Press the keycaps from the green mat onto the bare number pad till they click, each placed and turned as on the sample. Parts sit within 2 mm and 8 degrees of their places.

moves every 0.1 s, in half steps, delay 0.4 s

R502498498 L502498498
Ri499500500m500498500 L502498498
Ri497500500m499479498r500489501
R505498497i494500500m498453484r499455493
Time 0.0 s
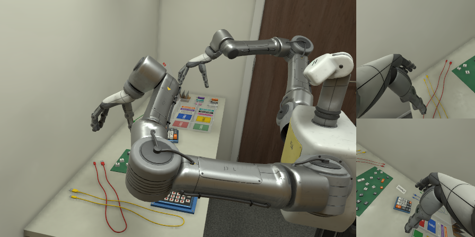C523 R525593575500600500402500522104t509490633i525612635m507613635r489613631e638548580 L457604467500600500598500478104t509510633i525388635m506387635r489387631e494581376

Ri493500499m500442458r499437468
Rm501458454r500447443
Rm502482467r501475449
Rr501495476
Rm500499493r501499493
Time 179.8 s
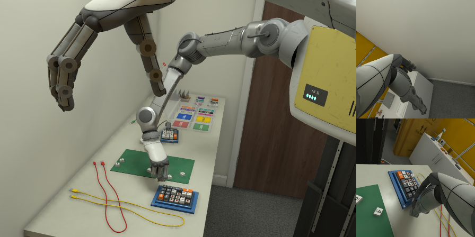C523 R495660480500600503537503407002t518538623i519564624m507549568r489547560e520548546 L481529342500600500587500548104t509510633i525388635m506387635r489387631e569507298

R533508466500544500500t500507498
R521510477500528502500t499507498
R512508490t499507498
R506504497500504502500t499507497
Rt499507497
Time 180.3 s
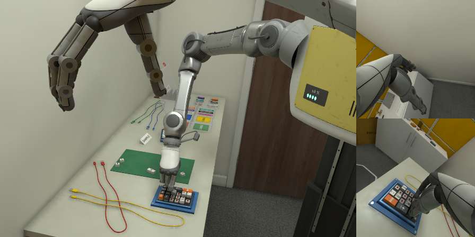C523 R506660468501600502482502402002t518538622i519564624m507549568r489547560e524547550 L481529342500600500587500548104t509510633i525388635m506387635r489387631e569507298

Rt499507497
Rt499507497
Rt499507497
R502500500498500498500t499507497
R498504498499500490500t499507498
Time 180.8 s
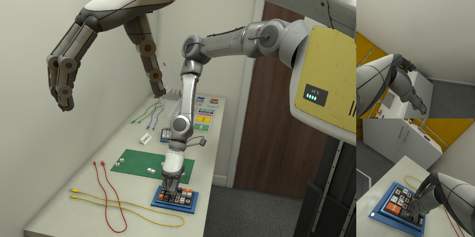C523 R508662467500600502473502404002t518538623i519563624m507549568r489547560e525550549 L481529342500600500588500548104t509510633i525388635m506387635r489387631e569507298

R496508497500502484500t499507498
R496508497500502488500t499507498
R500508500t499508497
R502506500t499508497
R504504501t499508497
R504502501t499507497
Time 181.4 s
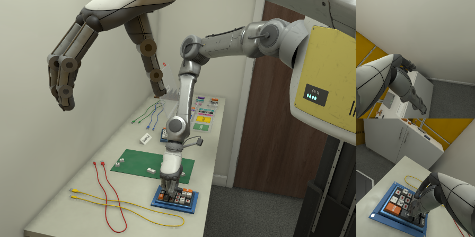C523 R508664466508600502473504404002t518538623i519563624m507549568r489547560e523550548 L481529342500600500587500548104t509510633i525388635m506387635r489387631e569507298

Rt499507497
Rt499507497
Rt499507497
Rt499506498i501495498
Rt500502499i500498499
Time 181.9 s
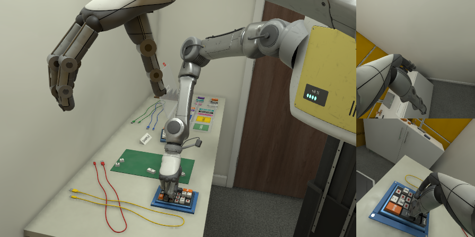C523 R507665466509600501473504404002t518538623i519563623m507549568r489547560e523552548 L481529342500600500587500548104t509510633i525388635m506387635r489387631e569507298

R502498498t500499500i500501500
hold
R502494498t500499500i500502500
R501490494t499496500i499504500m500499503r500499503
R497488490498500502500t499495500i499505500m500499506r500498505
R496490483489500509500m500500506r500499506
R497494481479500519500m499500507r500499506
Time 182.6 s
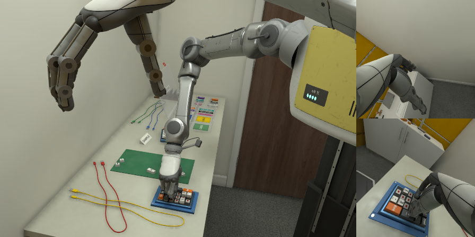C523 R507665466509600501473504404002t518538622i519563623m507549568r489547560e523552547 L481529342500600500587500548104t509510633i525388635m506387635r489387631e569507298

R497498490475500523500i500501500m499500506r500499505
R498500500484502516500m500500502r500499504
R500508502m500500502
R500516498m500500502
R501522496
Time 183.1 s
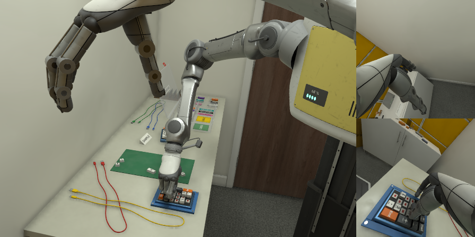C523 R506663463503600494473495404010t517532622i518569623m507548575r489545567e531557551 L481530341501600500588500548104t509510633i525388635m506387635r489387631e569507298

R502524500
R502524500t500498502
Rt499497503
Rt499496504
Rt499495505
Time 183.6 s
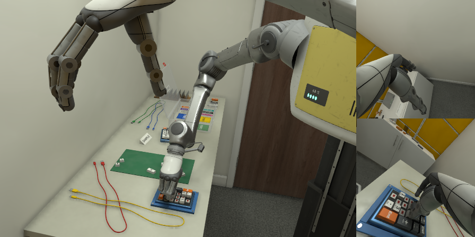C523 R505665462496599487473486405009t517534621i518570623m507547579r489544571e542566553 L481529342500600500588500548104t509510633i525388635m506387635r489387631e569507298

Rt499494505
R503518496500500500500t498490506i500503500
R503504492508498497500t497489506i499503500
R504486488519498495500t497488507
R503474494523502495500t497487506
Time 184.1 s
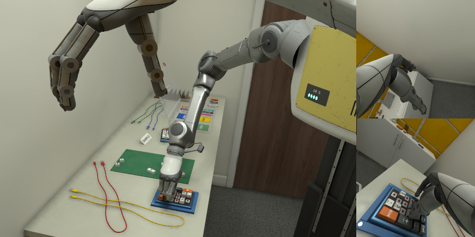C523 R505665462497599488473487405007t517535618i518570623m507547580r489544571e541566553 L482529342500600500588500548104t509510633i525388635m506387635r489387631e569507298

R503468508515510496500e440434481
R507472519506522499500t500502498
R514484530500538500500t501507496
R515492538500554502500
R514498542500564500500
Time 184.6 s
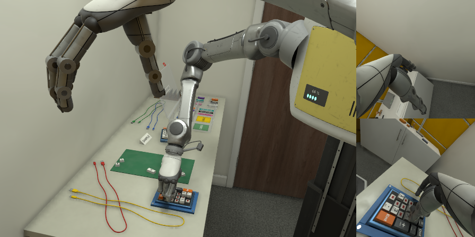C523 R505663461500600499473499404020t515524625i518573624m507547580r489544571e523553547 L481530341501600500587500549104t509510633i525388635m506387635r489387631e569507298

R510500542500568500500
R510500542500570502500t500501500e542518518
R514500544502572502500e536518515
R514498544502572502500
R514498546502570502500
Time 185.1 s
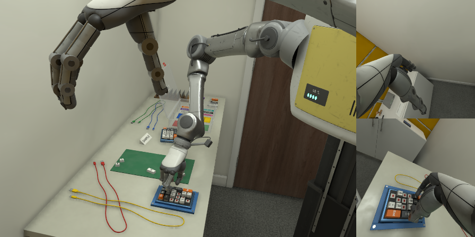C523 R507659468501600501444502417016t516527622i518573624m507547580r489544571e531550553 L482529342500600500588500548104t509510633i525388635m506387635r489387631e569507298

R514500546502570502500
R514500546502570500500e532530502
R514500544500572500500e529532498
R514500544502572500500e529534498
R514502542502572502500e531540494
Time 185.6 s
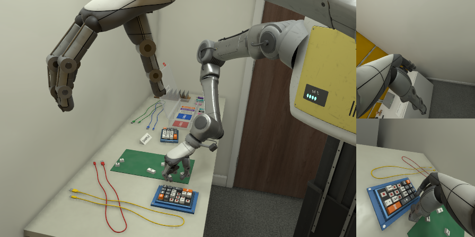C523 R509659480502600500406502466015t516529622i518573624m507547580r489544571e541555558 L481529342500600500587500548104t509510633i525388635m506387635r489387631e569507298

R514506544502570502500e531542492
R512516544502570500500e530546488
R514524544502570500500e531550484
R512526542502568500500e529548482
R511524538502562500500e527542484
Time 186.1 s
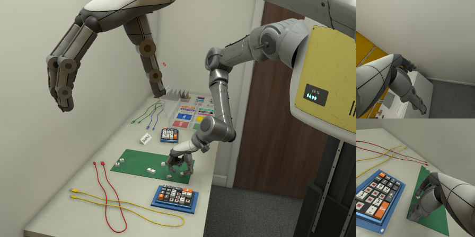C523 R513660493502600499406503535015t516529622i518573624m507547580r489544571e550562558 L481529342500600500587500548104t509510633i525388635m506387635r489387631e569507298

R508516527502546500500e518532486
R506510517502530500500e510522489
R505506507502516500500
R502504500
R502502500
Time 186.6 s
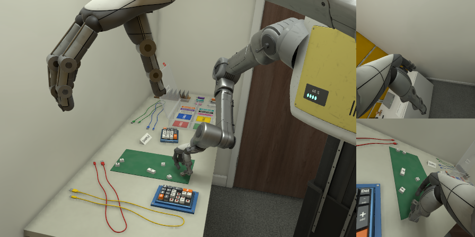C523 R516665505501600498443503582015t516529622i517573624m507547580r489544571e559572556 L481529342500600500587500548104t509510633i525388635m506387635r489387631e569507298

hold
hold
hold
R502506498t501504500i501497500
R500514498500498500500t501505500i501495500
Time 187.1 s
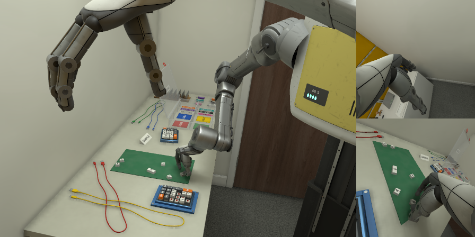C523 R516667507501600498456502590015t516529622i517573624m507547580r489544571e560575554 L481529342500600500587500548104t509510633i525388635m506387635r489387631e569507298

R502512498t501505500
R502506498t501505500i500495500
R502502500t501505500i500495500
Rt501505500i500495500
Rt501505500i501495500
R502498498t501505500i501495500
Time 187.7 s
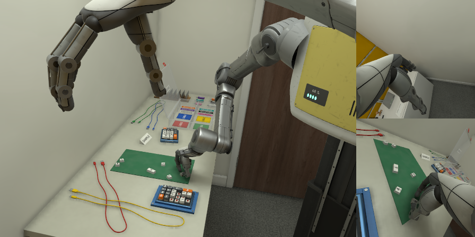C523 R516670507501600499455502589009t517533622i518569624m507547580r489544571e561577554 L481529342500600500587500548104t509510633i525388635m506387635r489387631e569507298

Rt500502499i500498499
Rt500504498i500496497m500500498r500500499
Rt500505498i500495497m500500496r500500497
Rt501506498i501494498
Rt501507498i501494498m500500497r500500497
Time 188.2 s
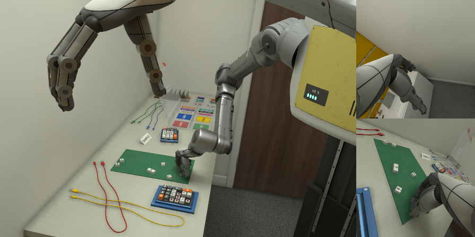C523 R516670507501600499455502589001t518539623i519564625m507547580r489544571e561577554 L481529342500600500587500548104t509510633i525388635m506387635r489387631e569507298

Rt501508497i501493497m500500497r500500497
hold
Rt501508497m500500497r500500497
R502498500
R502496500t501508497m500500497r500501497
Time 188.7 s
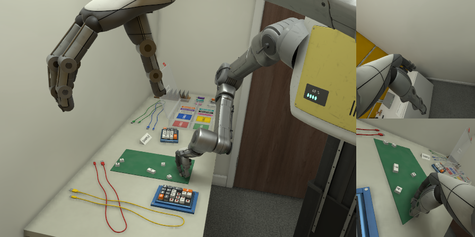C523 R516670507501600499455502589001t518538622i519564624m507547576r489544568e561577554 L481529342500600500587500548104t509510633i525388635m506387635r489387631e569507298

R504488501
R502478498500498500500t501508497m500500497r500501498
R503468494500490500500t500503499i501497499m500501498r500501498
R502462488500480500500t500502500m500501498r500501498e484472514
R502468486500474502500t500498502i500501502m500499511r500498510e480470511
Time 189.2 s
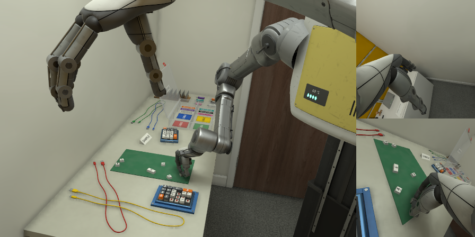C523 R516670507501600498455502589000t518539622i519563624m507547572r489544563e561577554 L481529342500600500587500548104t509510633i525388635m506387635r489387631e569507298

R499482490500482502500t500500502i499499502e487484506
Rt500502502
R502498500i500496501
R502498500t500502499i500498499
R502510500500504500500t500499499i500500499
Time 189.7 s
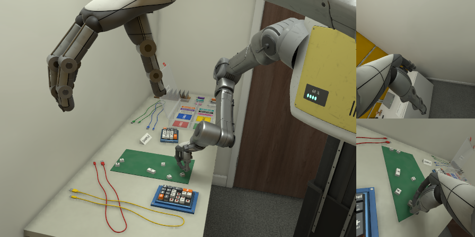C523 R516662505501600499444502583000t519544621i520558622m507547571r489545562e558571557 L481529342500600500588500548104t509510633i525388635m506387635r489387631e569507298

R502526500500508500500t498492499i499507499
R503526505500516500500t498486500i499513500
R503514506500522500500t498486500i499513500
R503504506500522500500i499509500
R503500505500516500500
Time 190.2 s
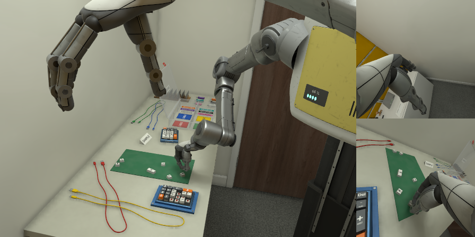C523 R516663505501600498443502582000t519544622i519558624m507547580r489543571e558571557 L481529342500600500588500548104t509510633i525388635m506387635r489387631e569507298

R504500503502510500500
R502502500
hold
hold
hold
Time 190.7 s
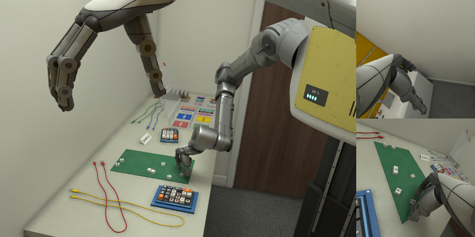C523 R516667506501600498455502589014t516529622i518572624m507547580r489543571e561576554 L481529342500600500587500548104t509510633i525388635m506387635r489387631e569507298

R502506498t500503500i500497500
R500514498500502500500t501505500i501495500e493508493
R500514498t501505500
Rt501505500i501495500
R502502500t501505500i500495500
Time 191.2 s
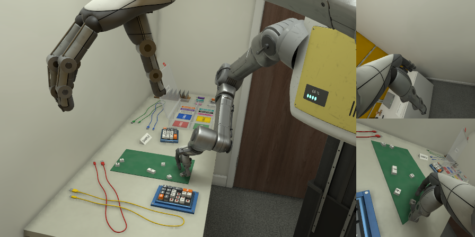C523 R516667506501600499458502591015t516529622i518573624m507547580r489543571e561577554 L481529342500600500587500548104t509510633i525388635m506387635r489387631e569507298

Rt501505500i500495500
Rt501505500i500495500
R504498499t501505500i501495500
Rt500502499i500498499
Rt501504498i501495497m500500498r500500498
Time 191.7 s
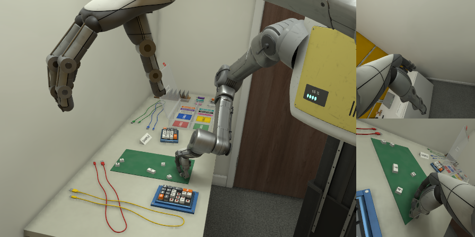C523 R516670506501600499459502591005t517535622i519566624m507547580r489543571e560578553 L481529342500600500587500548104t509510633i525388635m506387635r489387631e569507298

Rm500500497r500500497
Rt501506498m500500496r500500497
Rt501507498i501494498m500500496r500500497
Rt501508498m500500497r500500497
Rt501508497i501493497m500500497r500500497
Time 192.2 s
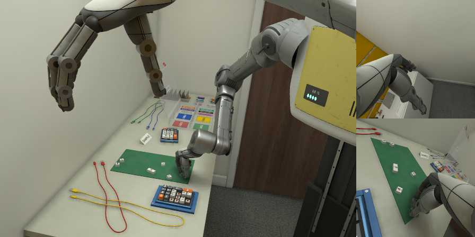C523 R516670506501600499459502591001t518538622i519563624m507547579r489543570e561578553 L481529342500600500587500548104t509510633i525388635m506387635r489387631e569507298

Rt501508497m500500497r500500497
R502498500
R502494500t501508497m500500497r500501497
R502486500
R502476498500498500500t501508497m500501497r500501498
